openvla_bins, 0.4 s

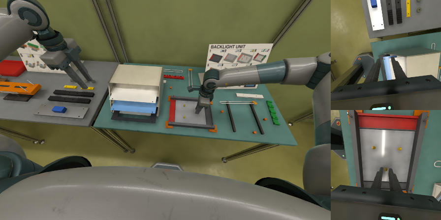R 207 2 713, 0 53 85, 20 -83 52, 21. L -374 -131 523, 0 54 84, 10 -84 53, 40. Base. Head 6 57. Camera 637, 0 -54 -84

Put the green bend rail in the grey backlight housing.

187 113 107 128 154 167 57 128 128 128 128 128 128 79 128 128 128 128 128
